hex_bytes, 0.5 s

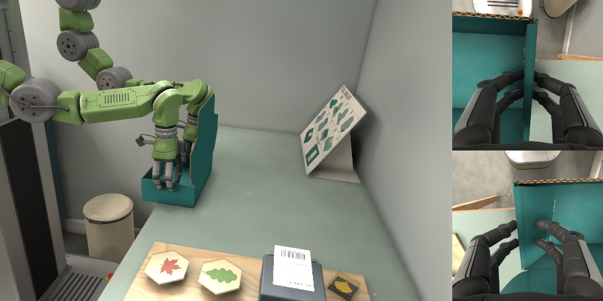R -135 492 845, 4 100 1, 18 -1 98, 29, tips 18 -23 146, 18 22 146, -18 21 147, -18 -23 147. L -92 526 1073, -9 99 7, 15 -5 99, 4, tips 18 9 144, 18 -11 143, -18 -11 142, -18 8 143. Base. Camera 1381, 3 41 91, 100 -7 0

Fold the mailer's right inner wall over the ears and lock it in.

80280185183A8107FAEF78008467E88007A57DA80079B7DF8008637E7800800800800800800FFF800800800800800800800800800800800800800800800
